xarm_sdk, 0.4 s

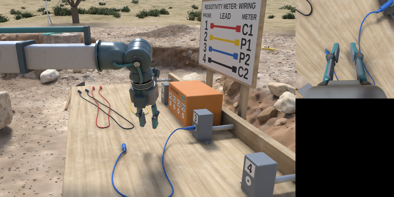R 848 -182 87, 19 28 -94, 83 -56 0, 28. Base. Camera 654 -941 411, 23 92 -30, 97 -24 0
arm.set_servo_cartesian([847.6, -182.3, 87.2, 179.9, -20.0, 55.9])
arm.set_gripper_position(245)
base.move(0.0, 0.0, 0.0)

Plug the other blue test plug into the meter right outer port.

arm.set_servo_cartesian([803.3, -191.0, 78.3, 180.4, -20.0, 74.8])
